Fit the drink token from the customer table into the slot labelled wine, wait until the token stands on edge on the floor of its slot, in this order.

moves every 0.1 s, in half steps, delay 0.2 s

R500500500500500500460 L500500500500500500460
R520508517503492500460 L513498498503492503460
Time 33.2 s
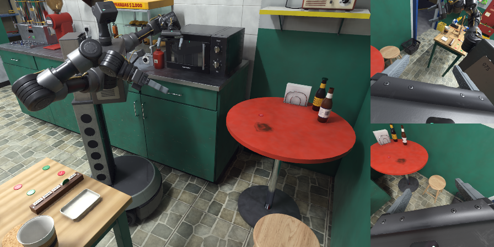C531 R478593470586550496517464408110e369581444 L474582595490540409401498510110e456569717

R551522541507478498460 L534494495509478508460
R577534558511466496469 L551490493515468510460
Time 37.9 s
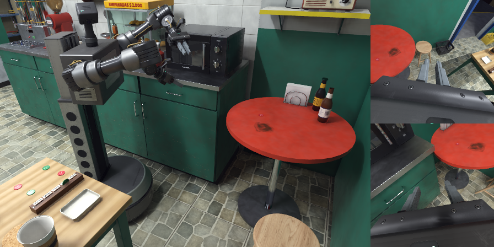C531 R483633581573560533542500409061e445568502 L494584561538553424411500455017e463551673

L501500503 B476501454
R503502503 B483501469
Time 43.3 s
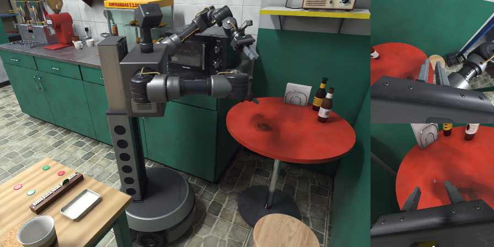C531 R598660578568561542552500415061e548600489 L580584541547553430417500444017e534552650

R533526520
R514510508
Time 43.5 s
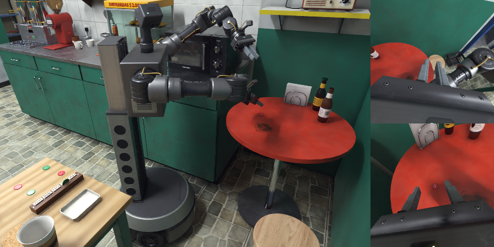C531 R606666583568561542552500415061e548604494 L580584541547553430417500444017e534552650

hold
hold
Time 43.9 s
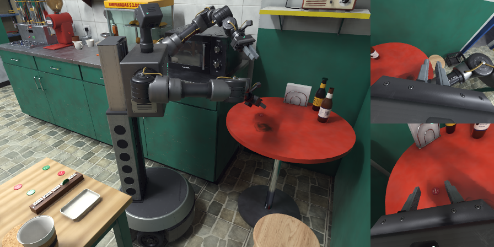C531 R608668584568560542553500415061e548605496 L580584541547553430417500444017e534552650

R510526506500500500481
R521552512
R524570514
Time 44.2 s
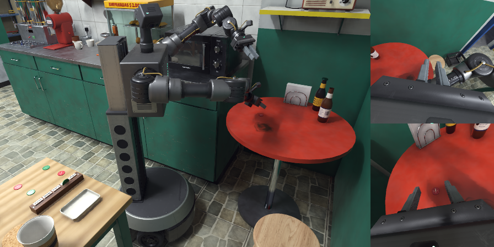C531 R609669585568560542552500415059e547606496 L580584541547553430417500444017e534552650

R522566511
R512548507
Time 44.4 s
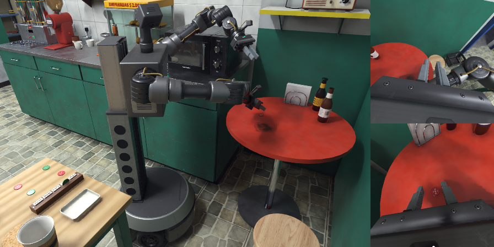C531 R612676586568561542553500415042e547611500 L580584541547553430417500444017e534552650

R503530502
R500516500
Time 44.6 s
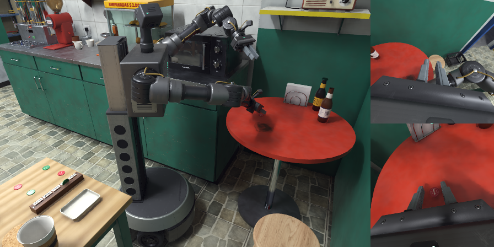C531 R613682587568561542553500415042e546615502 L580584541547553430417500444017e534552650

R498512499
hold
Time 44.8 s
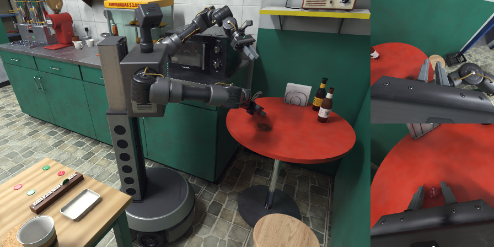C531 R613684587568560542553500415042e545616503 L580584541547553430417500444017e534552650

hold
hold
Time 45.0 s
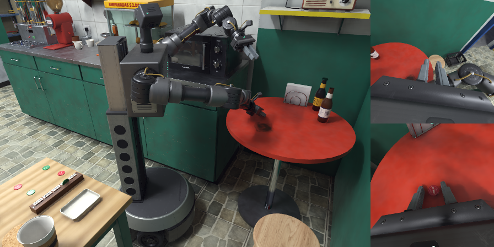C531 R613684587568560542553500415042e545616503 L580584541547553430417500444017e534552650

R499502497498500499484
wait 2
R500502500499500502500
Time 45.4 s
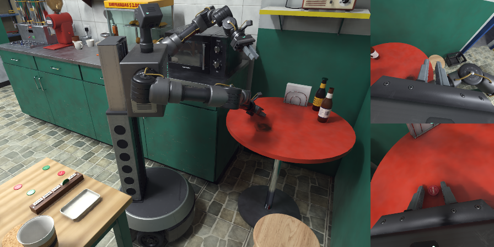C531 R613684587568560542553500415040e545616502 L580584541547553430417500444017e534552650

R499494497
R498460492500500500500
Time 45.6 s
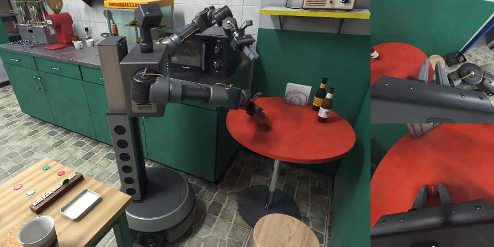C531 R613684587568560542553500415028e545616502 L580584541547553430417500444017e534552650

R492424481501498498500e513442466
R482412459502494497500
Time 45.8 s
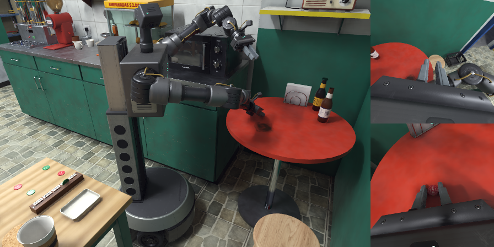C531 R613684586568561542553500415028e546615501 L580584541547553429417500444017e534552650

R473422435501492494500
R469434419502492492500
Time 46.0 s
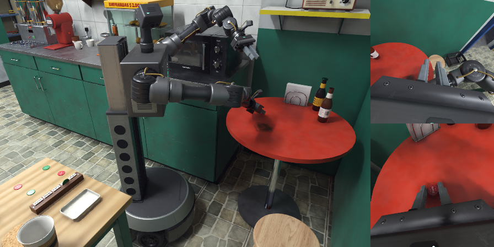C531 R612675584568560543553500415028e547608495 L580584541547553429417500444017e534552650

R467438415502490492500
R465440414502490492500
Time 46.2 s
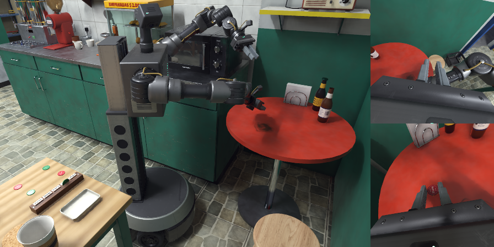C531 R609668577568558545556499417028e548603485 L580584541547553429417500444017e534552650

R466440417502490492500
R466440417502490492500
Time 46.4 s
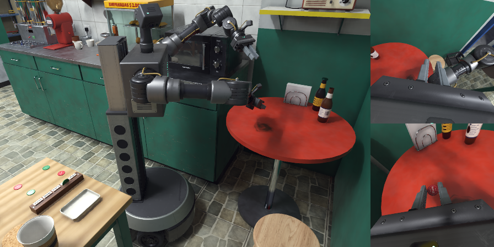C531 R606661569568555548558498419028e547598473 L580584541547553429417500444017e534552650

R467440415502490492500e466462393
R467440415503490490500e457462393
